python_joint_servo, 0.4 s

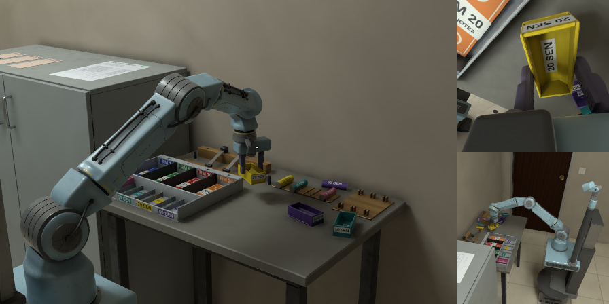R joints 11 52 24 63 -43 81 -74, 709 -5 100, 0 0 -100, 88 -47 0, 45. Torso joints 444. Base. Camera -616 -1030 724, 73 60 -32, 63 -78 -1
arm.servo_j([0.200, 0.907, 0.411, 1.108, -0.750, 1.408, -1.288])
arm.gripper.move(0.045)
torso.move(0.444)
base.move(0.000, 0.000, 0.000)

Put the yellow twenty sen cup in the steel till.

arm.servo_j([0.159, 0.787, 0.419, 1.344, -0.689, 1.269, -0.856])
arm.gripper.move(0.040)
